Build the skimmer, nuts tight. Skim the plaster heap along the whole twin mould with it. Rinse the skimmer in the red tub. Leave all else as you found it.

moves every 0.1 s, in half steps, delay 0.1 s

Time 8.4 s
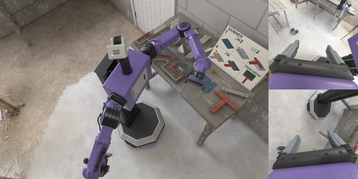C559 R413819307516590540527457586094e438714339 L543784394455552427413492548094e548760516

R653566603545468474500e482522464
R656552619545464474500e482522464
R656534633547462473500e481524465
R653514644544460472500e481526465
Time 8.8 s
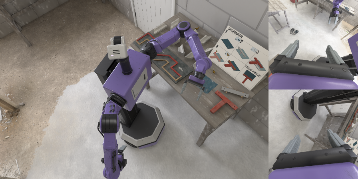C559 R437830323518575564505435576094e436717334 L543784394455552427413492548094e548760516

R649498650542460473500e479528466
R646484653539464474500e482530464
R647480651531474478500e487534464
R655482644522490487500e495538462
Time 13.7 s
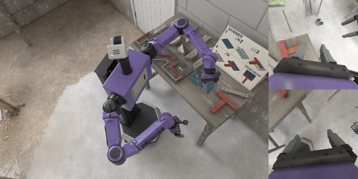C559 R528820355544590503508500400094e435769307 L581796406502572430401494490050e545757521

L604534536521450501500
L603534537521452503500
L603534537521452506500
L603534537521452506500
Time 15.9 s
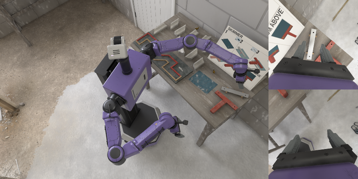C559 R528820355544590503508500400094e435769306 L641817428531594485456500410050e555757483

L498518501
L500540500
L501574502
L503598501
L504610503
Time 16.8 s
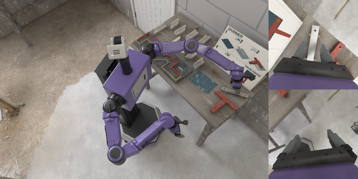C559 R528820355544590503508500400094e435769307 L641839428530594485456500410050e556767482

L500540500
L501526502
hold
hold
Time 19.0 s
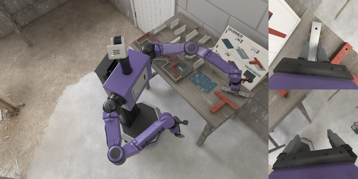C559 R528820355543590503508500400094e435769306 L641845428531594485456500410029e557770481

L442418531500514500500
L414446547501520502500
L390474558499524503500
L379488562499528503500
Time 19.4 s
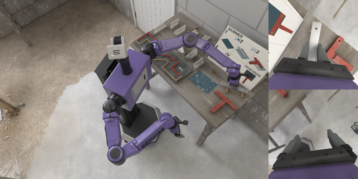C559 R528820355544590503508500400094e435769307 L634832432531594484451501413029e555760494

L374496562499530503500
L372500562501530502500
L372502562501530502500
L374502562501528502500
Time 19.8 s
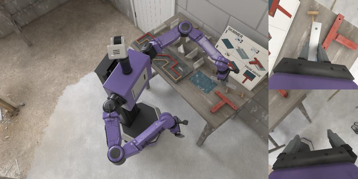C559 R528820355544590503508500400094e435769307 L616831442528594479438501421029e548757515

L376504561499528503500
L385504556501528502500
L404504545501524502500
L430502530501518502500
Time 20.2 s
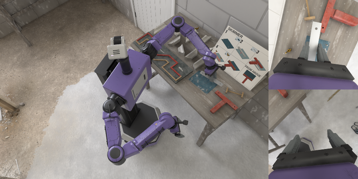C559 R528820355544590503508500400094e435769307 L597831452525594475427501431029e537762533

R500500500 L458502518
L479502508
hold
hold
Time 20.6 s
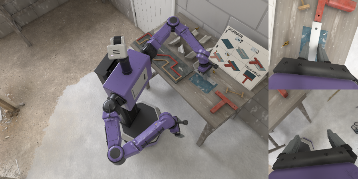C559 R528820355544590503508500400094e435769306 L588831456522594473422500437029e531769540

hold
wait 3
L484510490
L469524477
L452538466
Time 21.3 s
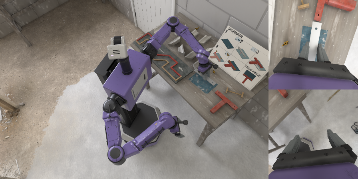C559 R528820355544590503508500400094e435769307 L588831455522594473422500437029e531769540

L448544461
L457544467
L472542480
L486534489
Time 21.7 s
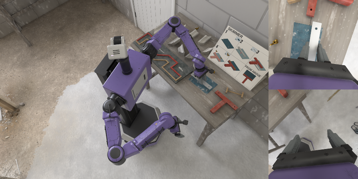C559 R528820355544590503508500400094e435769307 L581838450522594474422501437029e533767538

L494528496
L497528499
L498530501
L500532500
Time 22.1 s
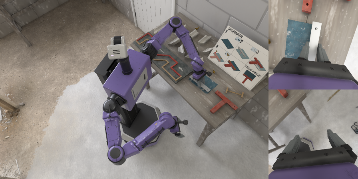C559 R528820355544590503508500400094e435769307 L579843449522594473422500437029e534767537

L498532501
L500522500
hold
hold
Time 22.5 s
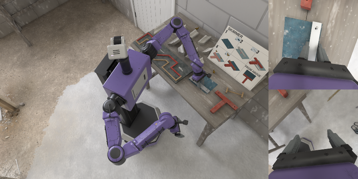C559 R528820355544590503508500400094e435769307 L579848449522594473422500437029e535767536

hold
hold
L500500500500500500521
hold
hold
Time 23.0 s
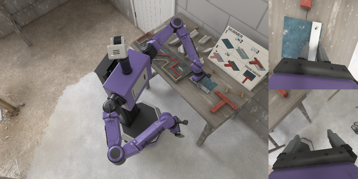C559 R528820355544590503508500400094e435769307 L579848449522594473422500437037e536767536

hold
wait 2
L500476500
L499450498500500500504
L505426493500496500500
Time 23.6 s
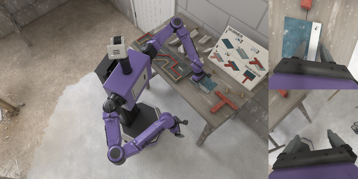C559 R528820355544590503508500400094e435769307 L579847449522594473422500437050e535767536

L509420487500488500500
L520434477501476502500
L528454466501462502500
L536472460500454500500
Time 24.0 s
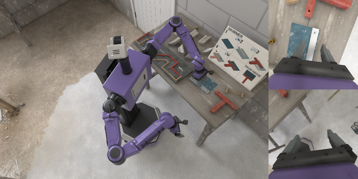C559 R528820355544590503508500400094e435769307 L581836447524594475427500431054e535765536

L538482455500450500500
L540486454500450500500
L540488454500450500500
L539488452500450500500
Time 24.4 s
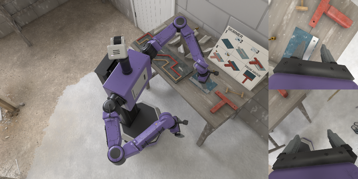C559 R528820355544590503508500400094e435769307 L587833440529594483448500415054e542757526

L539488452499450498500
L537490453499448498500
L537488453499448498500
L537488453499450498500
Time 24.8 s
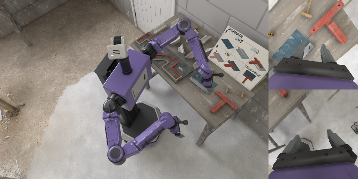C559 R528820355544590503508500400094e435769307 L593831433533594491474500404054e547752514

L537488453500450500500
L537488453500450500500
L535490454500450500500
L537488453499450498500
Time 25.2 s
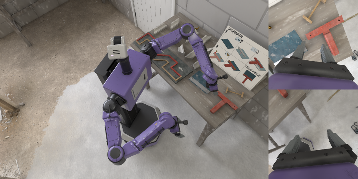C559 R528820355544590503508500400094e435769307 L599829425534594501501500400054e551750501

L535490454499448498500
L537488453499448498500
L537488453500448500500
L534488452500450500500
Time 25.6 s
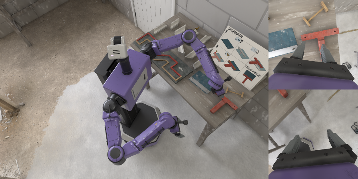C559 R528820355544590503508500400094e435769307 L605828418533594510529500404054e553750487

L533488455500452500500
L527490460499456498500
L522492467499464498500
L514494478499476498500
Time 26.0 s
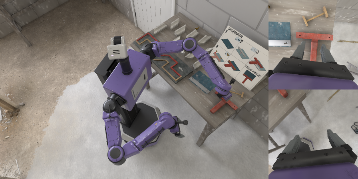C559 R528820355544590503508500400094e435769307 L610826411529594518553501415054e553753472

hold
hold
hold
hold
hold
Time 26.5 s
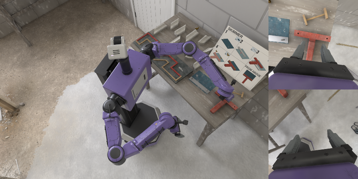C559 R528820355544590503508500400094e435769307 L611825409528594520559500419054e552755467

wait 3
L501520502
L499544503
L497574504
L497594504
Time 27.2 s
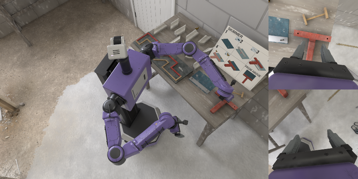C559 R528820355544590503508500400094e435769307 L611828409528594520559500419054e552756467

L496594502
L498584501
L498564501
L498546501
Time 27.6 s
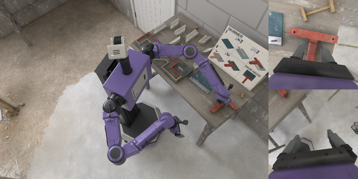C559 R528820355544590503508500400094e435769307 L611842409527594520559500419054e553763466

L498528501
L500514500500502500500
hold
hold
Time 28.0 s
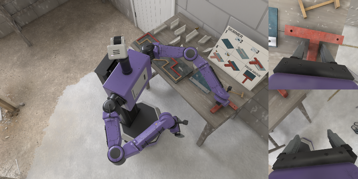C559 R528820355544590503508500400094e435769307 L611848410528594520559500419054e553766465

hold
L500500500500500500460
L500500500500500500460
L500500500500500500460
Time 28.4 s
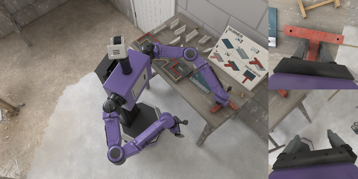C559 R528820355544590503508500400094e435769307 L611848409528594520559500419037e553766465

L500500500500500500490
L500500500500500500490
L500500500500500500490
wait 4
L500476500
L497448504
L489414514
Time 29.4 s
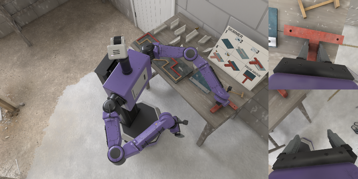C559 R528820355544590503508500400094e435769307 L611847409528594520559500419033e553766465

L476394532500498500500
L456406564
L438430591500496500500
L423458611501496502500
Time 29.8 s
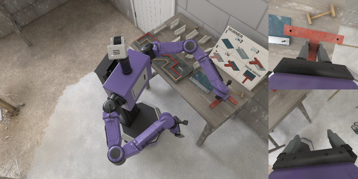C559 R528820355544590503508500400094e435769307 L607832415528594520559499419033e553756472

L417476621501496502500
L414490624501496502500
L412502625501494502500
L413508623
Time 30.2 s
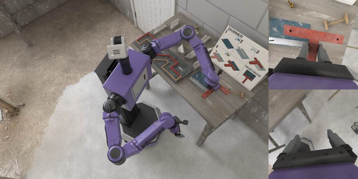C559 R528820355544590503508500400094e435769307 L595828434528594520560499420033e552748494

L417512616
L430512594501496502500
L446512571
L467508541
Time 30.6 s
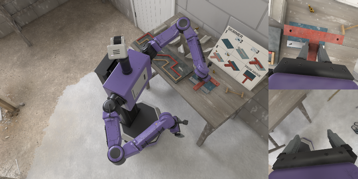C559 R528820356544590503508500400094e435769307 L583830451528594521562499422033e546748513

hold
hold
hold
hold
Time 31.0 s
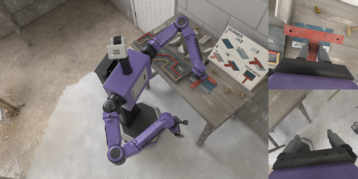C559 R528820355544590503508500400094e435769307 L580831455527594522563500422033e544750519

hold
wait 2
L486506489
L469514477
L449524465
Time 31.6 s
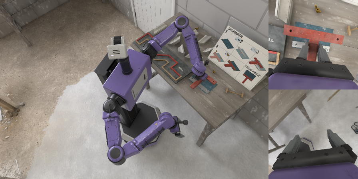C559 R528820355544590503508500400094e435769307 L579831454527594522563500422033e544750519

L440532456
L448536461499500503500
L462536472e516502465
L478532486
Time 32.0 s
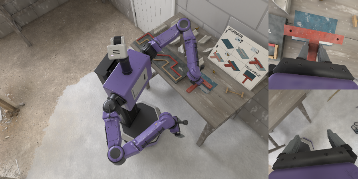C559 R528820355544590503508500400094e435769307 L571836448527594522563500422033e547749513

L490528494
L496526500
L498524501
L500528500
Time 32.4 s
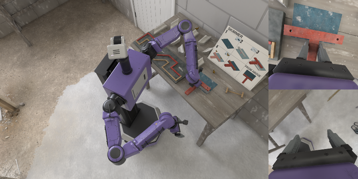C559 R528820355544590503508500400094e435769307 L569841447526594521563500422033e548750510

L500532500
L498536501
L500534500500500500500
L500522500
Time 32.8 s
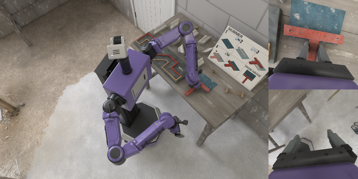C559 R528820355544590503508500400094e435769307 L569846447526594521563500422033e550752508

hold
hold
hold
hold
L500500500500500500521
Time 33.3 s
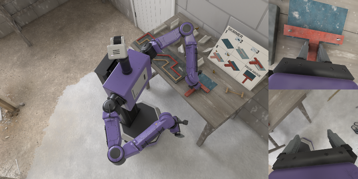C559 R528820355544590503508500400094e435769307 L569848447527594521563500422033e550753507

hold
hold
hold
hold
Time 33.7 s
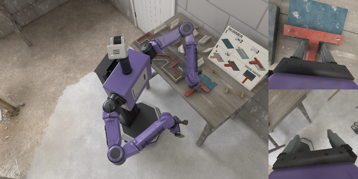C559 R528820355544590503508500400094e435769307 L569848447527594521563500422054e550753507

hold
R508502521502496495466 L498474501
R518506545502492490500 L500448504500500500490
R531510576504484480500 L505422529502502499500
R539512603505478473500 L509416560503504496500
R546512622507474468500 L515434599505506496500
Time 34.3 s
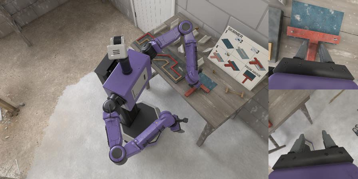C559 R531821361547588506512500401060e438770307 L569842448527594521562500422044e548751510

R547512633506474466500 L519460624505508496500
R544512621507476470500 L519482624505508496500
R538510606507478474500e554538520 L514492611505508496500
R532508589508480476500 L512496597505508496500e425622601
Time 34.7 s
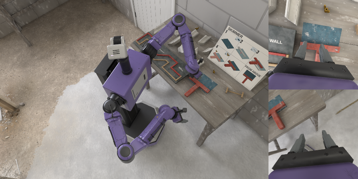C559 R538823379560579515525500403060e448774310 L572833465530593522560500420044e538753529

R528508580507482479500 L511498581506508495500e421690588
R525506574508484480500 L508500572505508496500e416714561
R524506573507486483500 L506502571
R525506570507486483500 L507502577504504498500
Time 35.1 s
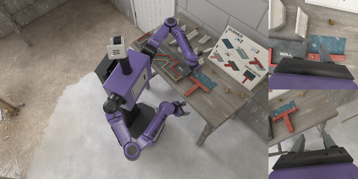C559 R543825393566571525535500406060e455779313 L574832478534592522555499417044e525778545

R528508575508484480500 L510500593505504496500
R533510595511480477500 L516498615506506495500
R539512617513476471500 L521498639507506492500
R544512632515474471500 L523498656509508491500
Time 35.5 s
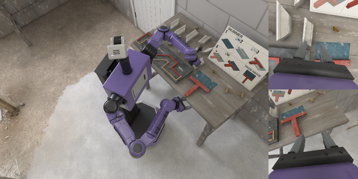C559 R547826405571563533542500409060e461785317 L576832491536591520552499415044e511797548

R544512635516474470500 L524500662509508491500
R542510631519472471500 L522498663509510491500
R535510617518474473500 L522498663509510491500
R527508591516480479500 L521500661507510492500
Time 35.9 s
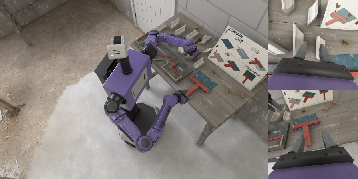C559 R554828426573548548555500416060e470795327 L580832514541589521548499412044e492806550

R519504562511486486500 L523500660506510490500e439534481
R510502535 L522502659506510490500e455530482
L522502659506510490500e470526484
L522502659506510490500e483518488
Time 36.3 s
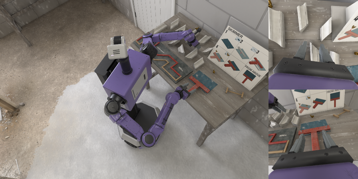C559 R558829438572538558562500422060e474802335 L584832539546586521542499409044e481811547

L522502659506510490500e496510493
L524502658505510491500e509506496
L521502657505510491500
L523500656505510491500
